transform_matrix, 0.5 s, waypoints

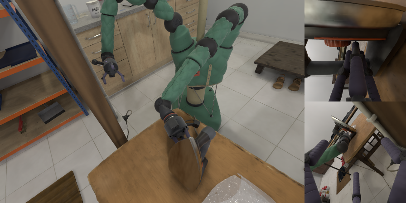R 431 -495 819, 89 46 -7, 42 -86 -29, 102. L 799 -116 740, 88 47 -11, 24 -63 -74, 15. Camera 1012 -160 1227, -69 -18 -70, -12 98 -14
right matrix: 0.192 0.421 0.886 0.431 -0.223 -0.861 0.457 -0.495 0.956 -0.286 -0.071 0.819; gripper: 0.102
left matrix: 0.416 0.243 0.876 0.799 -0.620 -0.629 0.469 -0.116 0.665 -0.739 -0.111 0.740; gripper: 0.015

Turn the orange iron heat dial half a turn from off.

right matrix: 0.191 0.421 0.887 0.431 -0.223 -0.861 0.457 -0.495 0.956 -0.285 -0.071 0.819
left matrix: 0.425 0.238 0.873 0.792 -0.621 -0.626 0.473 -0.122 0.659 -0.743 -0.119 0.748
